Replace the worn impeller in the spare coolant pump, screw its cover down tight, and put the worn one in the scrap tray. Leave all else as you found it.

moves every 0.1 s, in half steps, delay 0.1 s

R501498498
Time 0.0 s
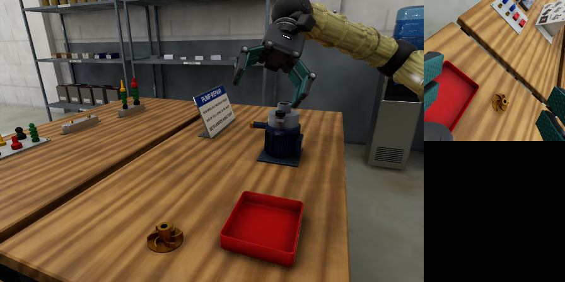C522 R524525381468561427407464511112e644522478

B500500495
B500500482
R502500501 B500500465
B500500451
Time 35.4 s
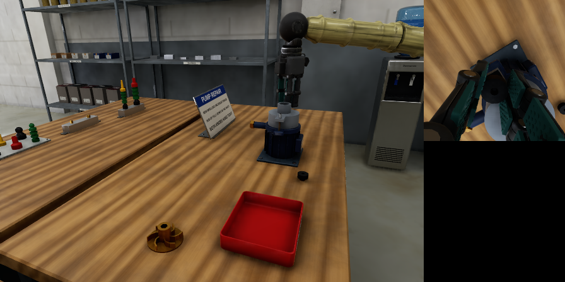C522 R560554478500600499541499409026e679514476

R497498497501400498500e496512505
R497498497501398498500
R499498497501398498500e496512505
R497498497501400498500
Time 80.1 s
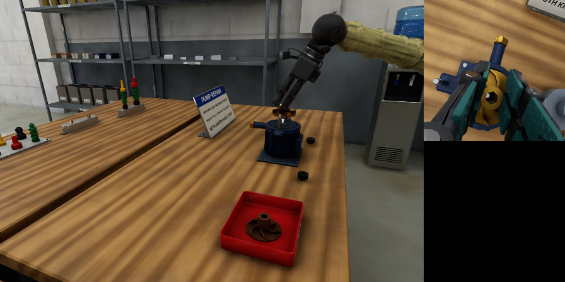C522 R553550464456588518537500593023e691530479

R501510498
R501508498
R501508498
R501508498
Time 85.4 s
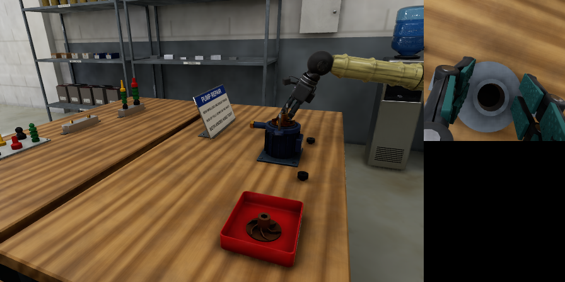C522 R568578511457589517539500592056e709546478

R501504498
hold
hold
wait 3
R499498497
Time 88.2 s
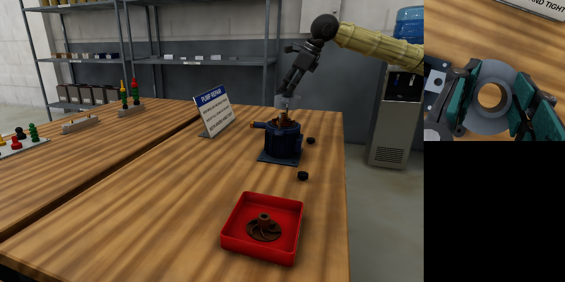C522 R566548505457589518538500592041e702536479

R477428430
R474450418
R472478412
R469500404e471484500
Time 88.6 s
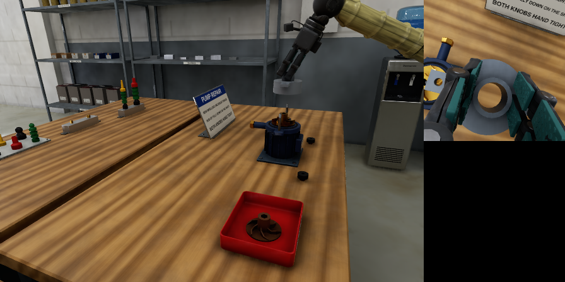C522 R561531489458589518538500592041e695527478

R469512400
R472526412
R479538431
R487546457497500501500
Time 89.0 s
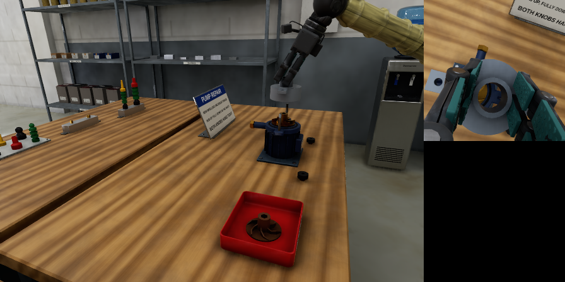C522 R554533469458589518539499592041e690524478

R495550482
R502536496
R503516499
hold
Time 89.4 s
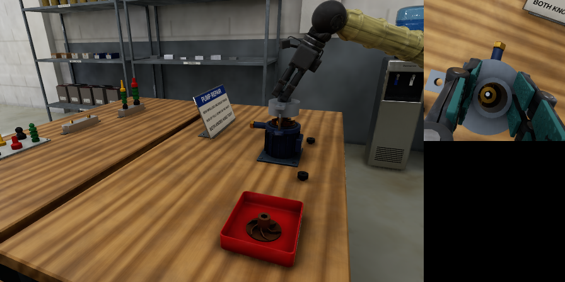C522 R552543463457589517539501592041e690526478

hold
R500500500503500499500
R500504500503502499500
R501506498
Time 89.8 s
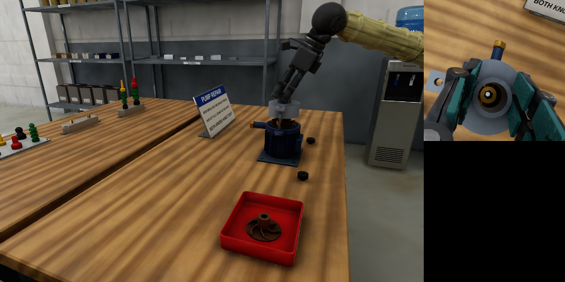C522 R552544464458589518539500592041e690526479

R501508498
R501508498e501510503
R501508498e501510503
R501508498e502504501
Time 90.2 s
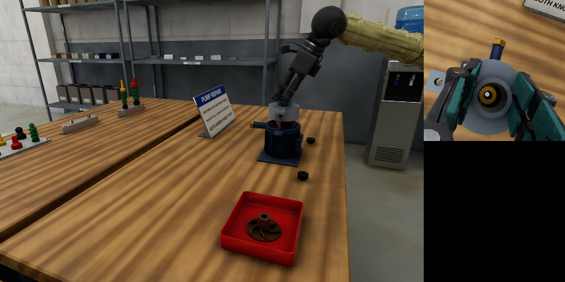C522 R552546464458589519540499592041e690527479

R501508498e502504501
R501508498
R501510498
R501508498
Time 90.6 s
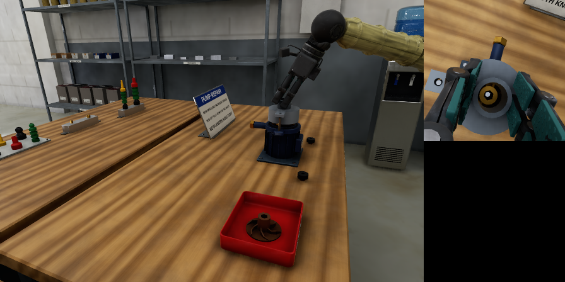C522 R552549464458589519540499592041e690528479

R501508498
R501508498
R501508498
R499506497
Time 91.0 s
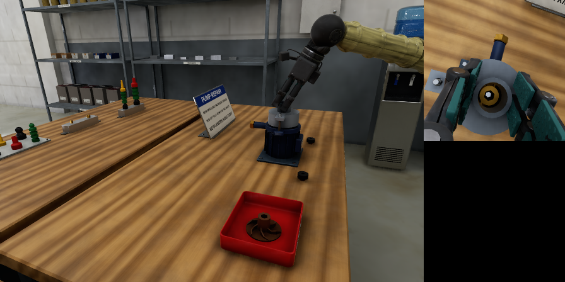C522 R553551464458589519540499592041e691529479

hold
hold
R500498500
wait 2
R499498497
R499498497500500500517
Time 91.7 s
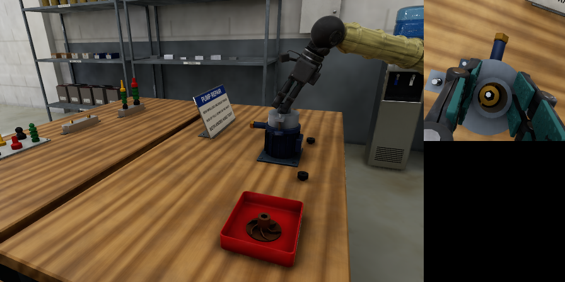C522 R553552464458589519540499592041e691529479

R499500497
hold
hold
hold
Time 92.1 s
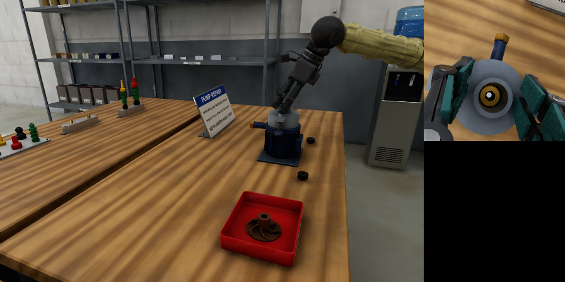C522 R552552464458589519540499592059e691529479

R500480500
R501452498
R503440479500502496500
R506446452499506493497
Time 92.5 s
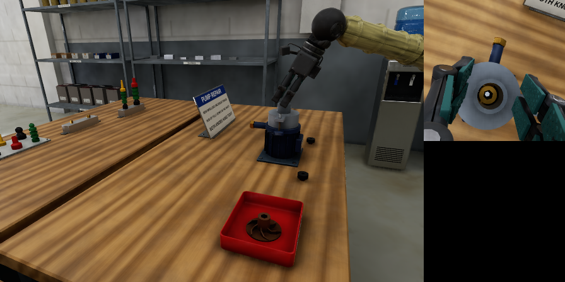C522 R553545463458589519540500592059e690527479

R507466426496510489500
R512492411492514483500e457466493
R513522409489516480500
R510548415488518479500
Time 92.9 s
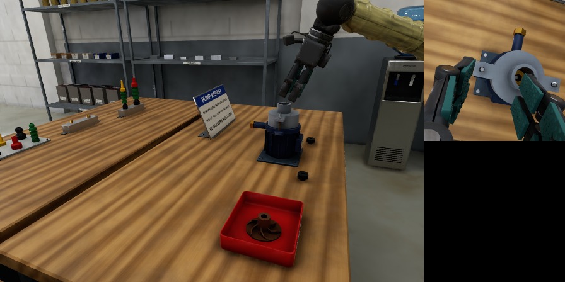C522 R555540447469593518547499588056e683519477

R511564424487520481500
R512576431485520480500
R510584439483518479500
R509588447485516480500e461512504
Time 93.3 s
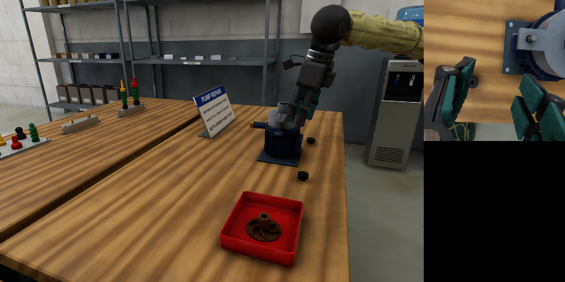C522 R557555431485598512560499580056e674515476

R507590455486516483500e464522508
R505590465487514485500e472526509
R505578476489510491500
R504560486492508494500
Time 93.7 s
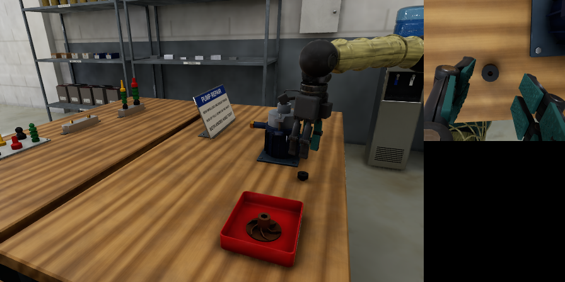C522 R559575422498600503568499573056e666518477

R502534495
hold
hold
R500500500500500500487
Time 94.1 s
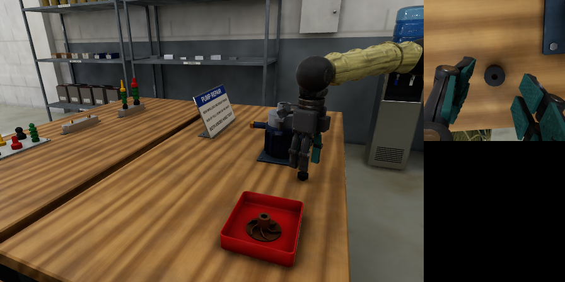C522 R559581421500600500570500571056e665521478

R500514500
R500526500
R501532498
R499534497
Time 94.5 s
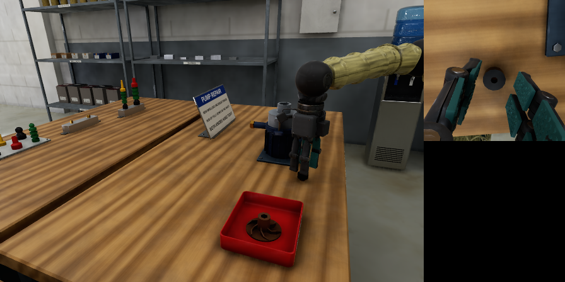C522 R559585421500600500570500571043e665522478

R501532498e496518505
R500526500
R500514500
hold
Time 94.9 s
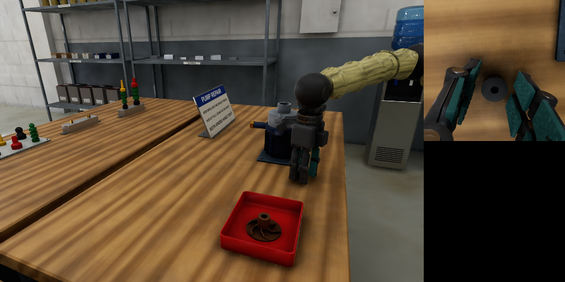C522 R559592421500600500570500571043e664525479

hold
hold
R500500500500500500473
hold
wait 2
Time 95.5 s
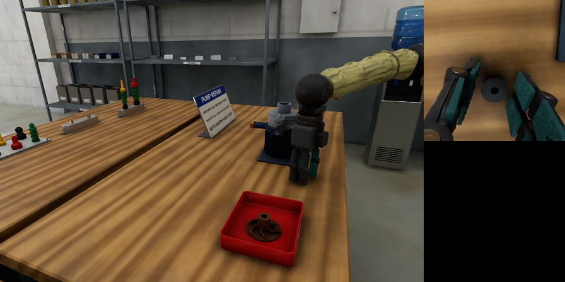C522 R559592421500600500570500571043e664525479

hold
hold
hold
hold
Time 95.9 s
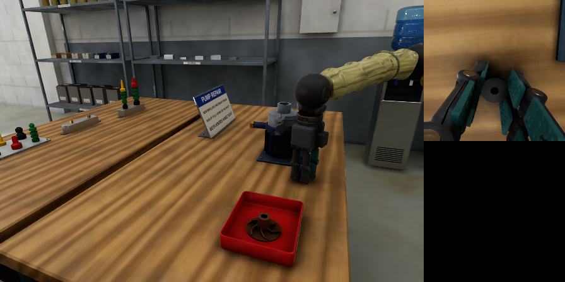C522 R559592421500600500570500571026e664525479

hold
R499492497
R498480499
R500452500500496500500
R500426500500490500500
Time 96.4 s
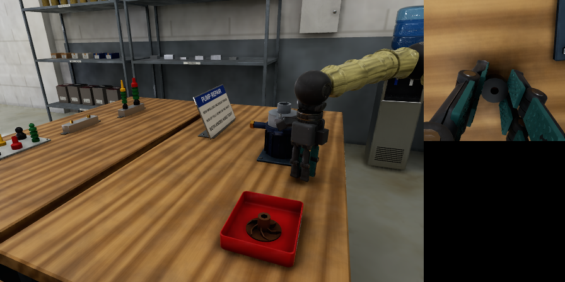C522 R559589421500600500570500572026e664524479

R500408500500486500500e504472491
R497398501501484498500e500474491
R496398505501482498500
R494398508500480500500
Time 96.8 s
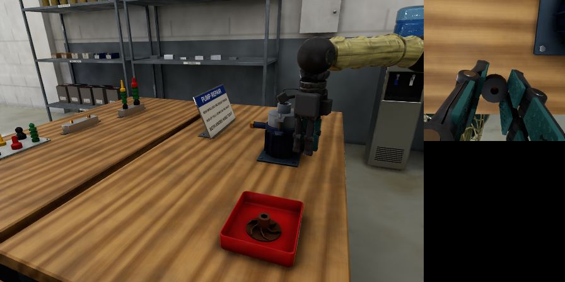C522 R559568421500600500561500579026e665518477

R490398517500478500500
R484406530501478498500e493474490
R473428554501478498500e487488494
R466452575500478500500e487498499
